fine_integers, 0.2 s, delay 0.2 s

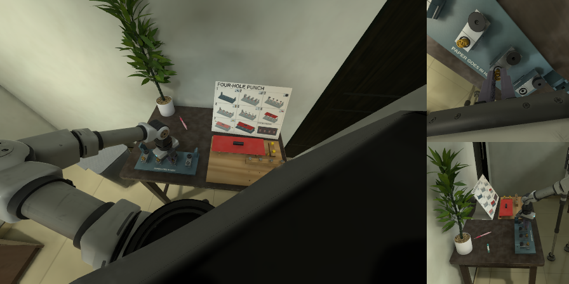R 660 -21 69, 0 0 -100, 38 -93 0, 11. Camera 235 -35 703, 53 -28 -80, -47 -88 0
66012,-2056,6913,-30798,-6054,-25,1125

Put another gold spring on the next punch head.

65959,-2145,6036,-30808,-6053,-26,735
